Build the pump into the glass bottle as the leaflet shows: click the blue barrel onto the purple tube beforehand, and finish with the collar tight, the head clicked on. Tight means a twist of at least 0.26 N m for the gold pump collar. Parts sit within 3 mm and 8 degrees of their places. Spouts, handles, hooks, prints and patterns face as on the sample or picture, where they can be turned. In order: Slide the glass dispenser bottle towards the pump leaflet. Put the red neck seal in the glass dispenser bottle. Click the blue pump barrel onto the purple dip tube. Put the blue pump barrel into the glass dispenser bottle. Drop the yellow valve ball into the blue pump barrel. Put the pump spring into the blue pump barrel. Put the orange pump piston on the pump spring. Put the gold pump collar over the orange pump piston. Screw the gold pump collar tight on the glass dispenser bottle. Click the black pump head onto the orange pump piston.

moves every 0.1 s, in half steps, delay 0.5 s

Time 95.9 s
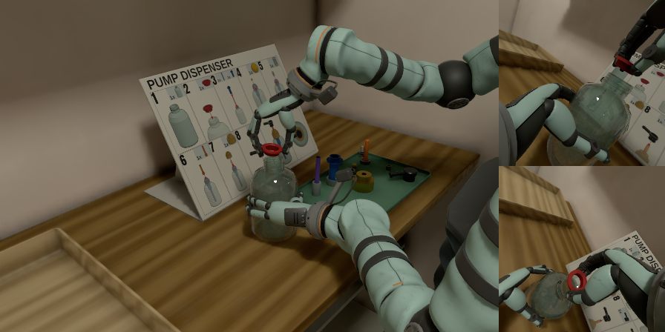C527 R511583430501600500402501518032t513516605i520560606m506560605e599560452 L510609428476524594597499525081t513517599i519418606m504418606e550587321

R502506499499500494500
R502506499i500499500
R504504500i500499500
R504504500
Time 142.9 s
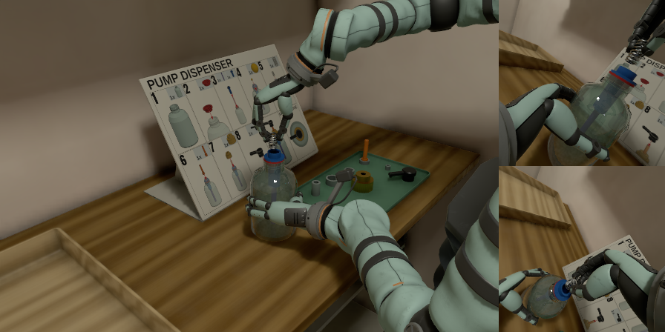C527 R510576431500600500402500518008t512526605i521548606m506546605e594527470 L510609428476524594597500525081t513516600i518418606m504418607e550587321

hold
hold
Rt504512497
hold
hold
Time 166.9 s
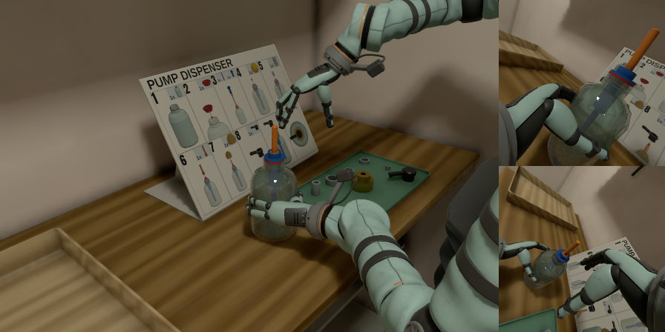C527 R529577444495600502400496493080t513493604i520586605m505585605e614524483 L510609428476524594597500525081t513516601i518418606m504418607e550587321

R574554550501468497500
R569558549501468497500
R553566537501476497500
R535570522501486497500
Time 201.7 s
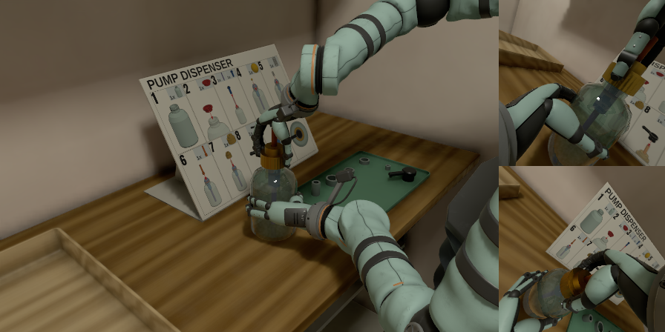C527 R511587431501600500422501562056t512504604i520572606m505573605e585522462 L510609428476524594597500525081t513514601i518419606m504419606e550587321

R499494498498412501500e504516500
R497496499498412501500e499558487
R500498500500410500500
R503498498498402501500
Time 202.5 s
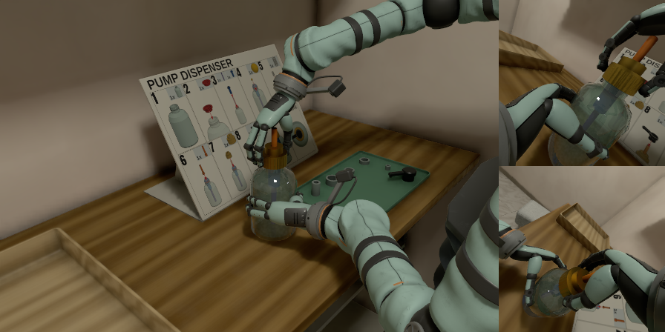C527 R511587431501600501431501427053t513506604i520572606m505572605e593528468 L510609428476524594597500525081t513514601i518419606m504419606e550587321

hold
hold
hold
hold
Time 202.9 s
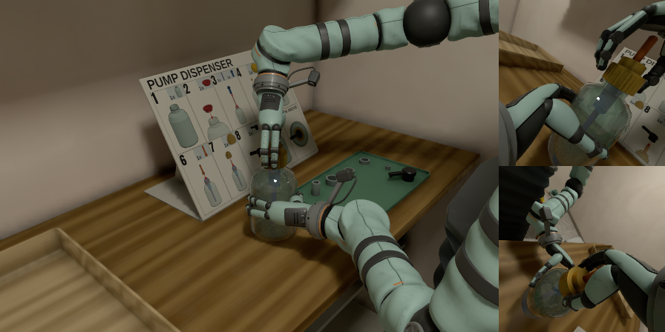C527 R511587430500600498489498401053t513506604i520572606m505572605e582531454 L510609428476524594597500525081t513514601i518419606m504419606e550587321

R502498499500502500500t500504500i500497500m500496500
R503498501500504500500t500505500i500496500m500495500
R503496501500506500500t500501500i500496500m500495500
R502496499500512500500t500499500i500495500m500495500
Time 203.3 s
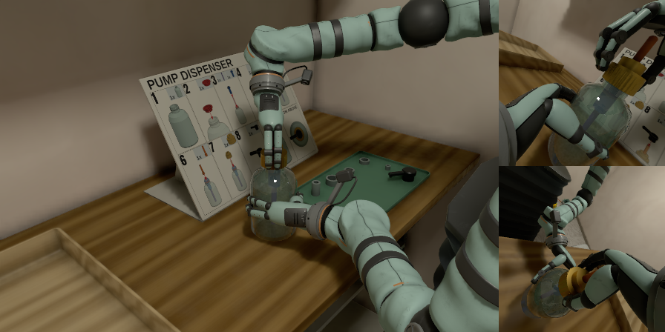C527 R511587430500600499494499400053t513506604i520572606m505572605e581531453 L510609428476524594597500525081t513514601i518419606m504419606e550587321

R502498499502534499500i500495500m500495500
R502498499500558500500i500495500m500495500
R504498503501582502500t500502500i500499500m500499500e554490568
R502498503502600499500t501512499i499496499m500497499
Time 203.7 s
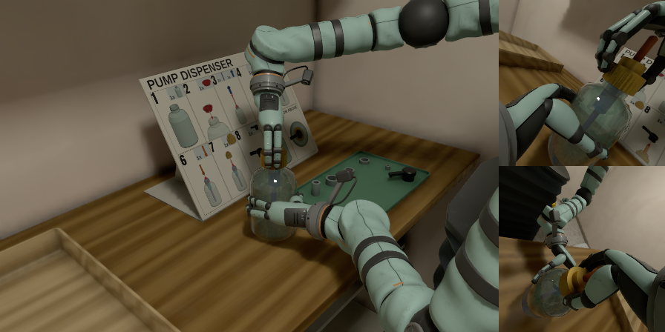C527 R511587430500600499491499400048t513508604i520569606m505568605e581531454 L510609428476524594597500525081t513514601i518419606m504419606e550587321

R504498503500600500500t501522498i499492499m500492498
R503498501499592503500t502527496i499488498m500489497
R503498498498588501500t502525496m500488497e500462509
R503498496498588501500t502526495i499485497m500486496e500502500
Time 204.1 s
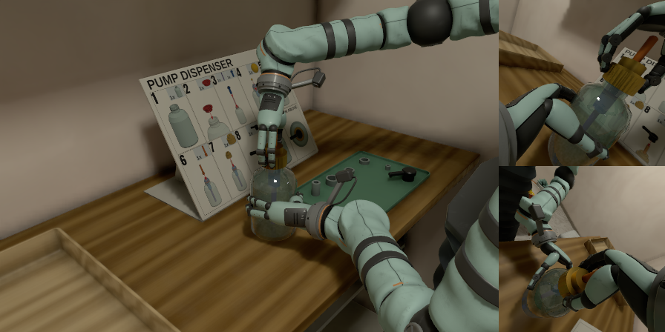C527 R510587430501600501451501413046t512506604i520565606m505564605e590531465 L510609428476524594597500525081t513514601i518419606m504419606e550587321

R501498497498592501500t503525495
R502498499500600500500
R503498501503606501500t505526495
R502498499503608501500
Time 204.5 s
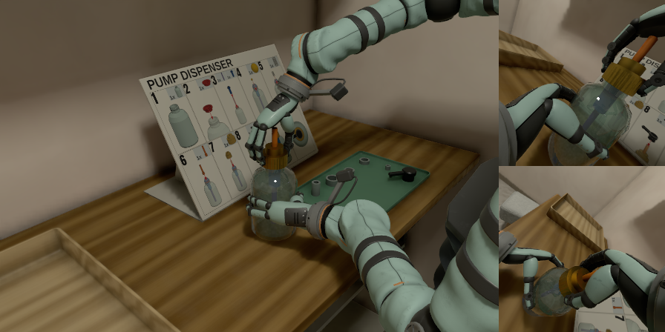C527 R511587431501600500405501468042t512510604i520565605m505565605e594520471 L510609428476524594597500525081t513514601i518419606m504419606e550587321

R502498499500608500500
R502498499502606499500e443500427
R503498498503602498500e443486419
R503498498502588499500
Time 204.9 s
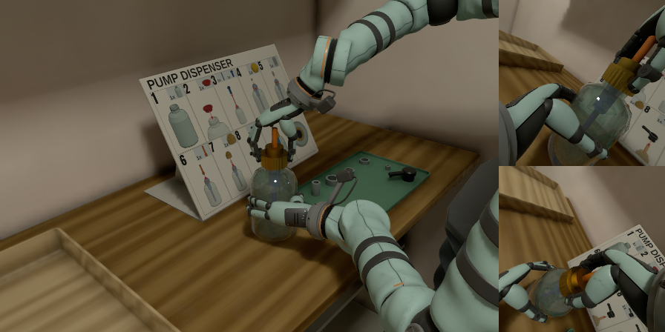C527 R511587431501600499409501541042t511510605i521565605m506564605e590524466 L510609428476524594597500525081t513514601i518419606m504419606e550588321

R503498498502564499500
R503496498502534499500
hold
hold
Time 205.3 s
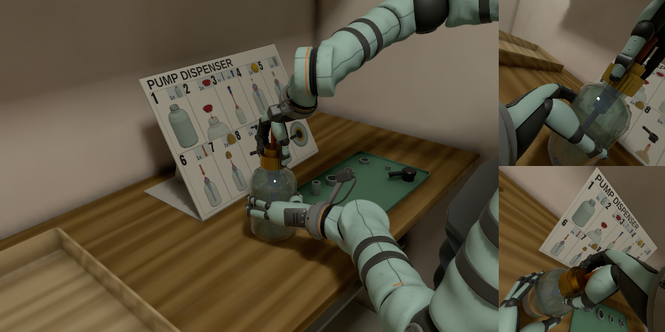C527 R511587432500600499458501591042t512509605i521564605m506564605e581525456 L510609428476524594597500525081t513514601i518419606m504419606e550588321

R503498501499498498500t505524496i498488498m499489497
R502498499499496498500t502511499i499495499m500495499
R502498499502494499500t499500500i500501500m501500500
R502498499502488499500t499499500m501501500
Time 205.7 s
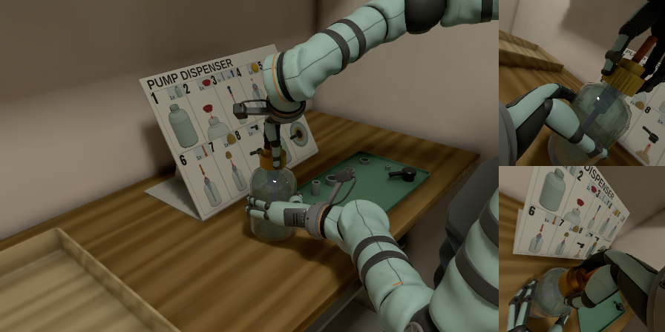C527 R511587431499600500496500600042t512509605i521564605m506564605e574523445 L510609428476524594597500525081t513514601i518419606m504419606e550587321

R502498499499466498500t500499500i501502500m500502500
R502498499499440498500t501498500i500502500m500502500
R502498499500418500500t501497500i500504500m500504500e537504562
R501496502498402501500i500505500m500507500
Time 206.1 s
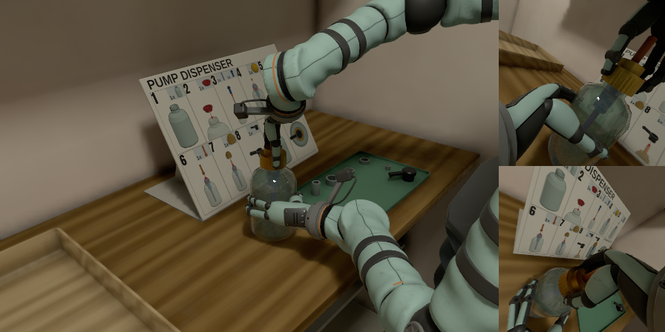C527 R511587431500600500493500600044t512508605i520565605m505564605e574523445 L510609428476524594597500525081t513514601i518419606m504419606e550587321

R503496501498396501500t501500500i499504500
R502496499500394500500t500502500m500503500e555498561
R501498497500392500500
R501498497498394501500t500502500
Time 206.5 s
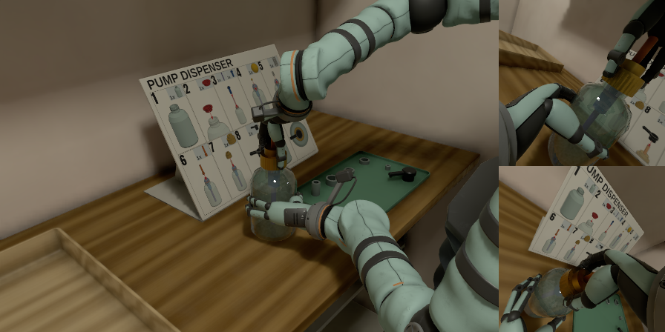C527 R511587431500600500461500592048t512506605i521567605m506567605e577524451 L510609428476524594597500525081t513514601i518419606m504419606e550587321

R501498497497400499500
R500496500497408499500
R500496500498412501500
R499496498498414501500
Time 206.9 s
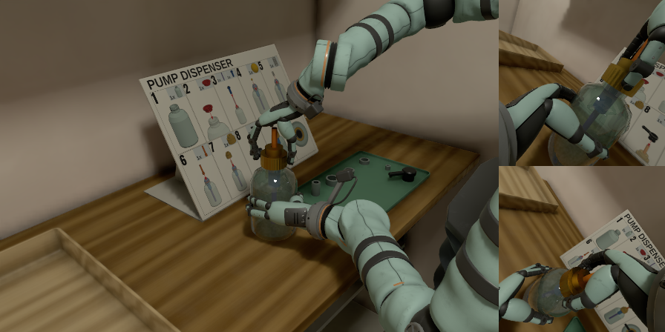C527 R511587431501600501403501525053t512506605i520571605m506572605e591523468 L510609428476524594597500525081t513514601i518419606m504419606e550587321

R499496498500410500500
R501496497500402500500
R504496495498400501500
R504496495498412501500
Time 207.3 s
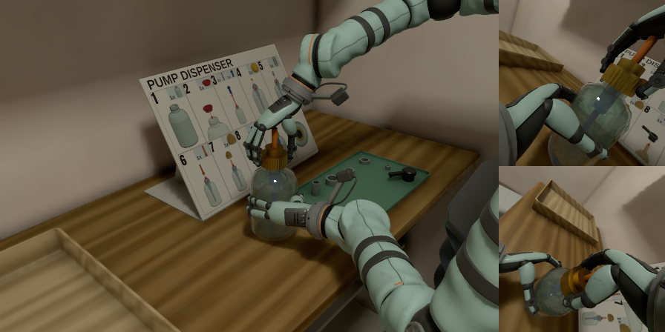C527 R511587431501600501411501454052t512507605i520571605m506572605e594522471 L510609428476524594597500525081t513514601i518419606m504419606e550587321

R503498496500436500500
R503496496500466500500
hold
hold
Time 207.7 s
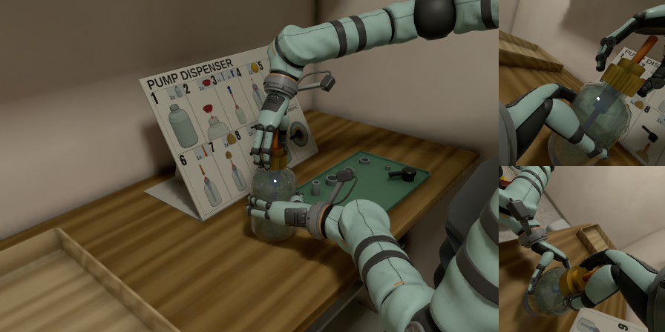C527 R511587431500600500464500407052t512507605i520571605m506572605e587531462 L510609428476524594597500525081t513514601i518419606m504419606e550587321

hold
hold
R502498499503502501500t500503500i500496500m500496500
R502498499503504501500t500505500i500495500m500495500
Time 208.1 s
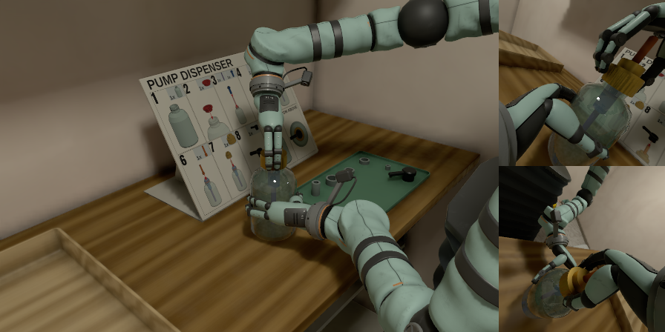C527 R511587430500600499494499400052t512507605i520571605m506572605e581531453 L510609428476524594597500525081t513514601i518419606m504419606e550587321

R502496499500508500500i500495500m500495500
R502496499500514500500t500499500i500495500m500495500
R502498499500534500500i500499500m500495500
R503498501500558500500m500495500e542498554
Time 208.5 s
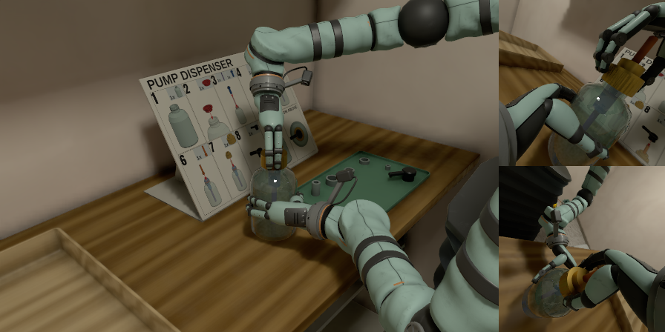C527 R511587430500600500493500400052t512507605i520571605m506572605e581531453 L510609428476524594597500525081t513514601i518419606m504419606e550587321

R504498503500582500500t501501500i500499500m500499500
R502498503500598500500t501510499i500495499m499496498
R501498502501596502500t502520497i499490498m499491497
R502498499499590503500t502526496i499487498m499488497e509432525
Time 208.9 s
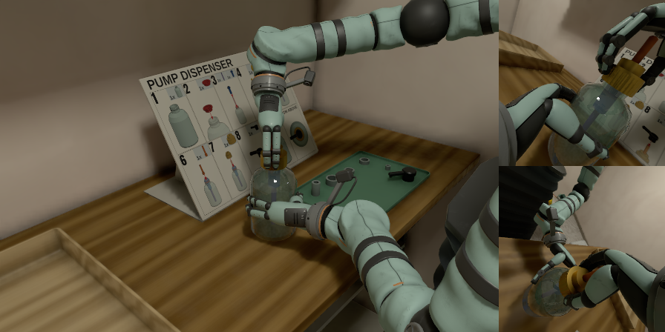C527 R511587430500600500479500402046t512507605i520566605m506566606e584531457 L510609428476524594597500525081t513514601i518419606m504419606e550587321

R503496498498584501500e499446510
R503496498497584499500t502526495i499486498m500487497e501496502
R502498499498588501500m500486496
R502498499501596502500
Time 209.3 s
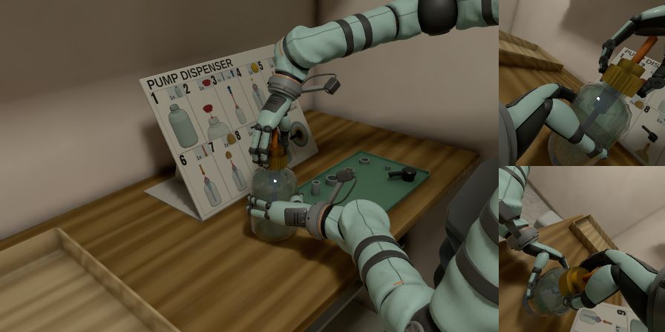C527 R511588431501600501427502431044t512508604i520566605m505565605e592528468 L510609428476524594597500525081t513514601i518419606m504419606e550587321

R503498501500604500500
R502498499500606500500
R502498499502608499500e443502435
R502498499503608498500
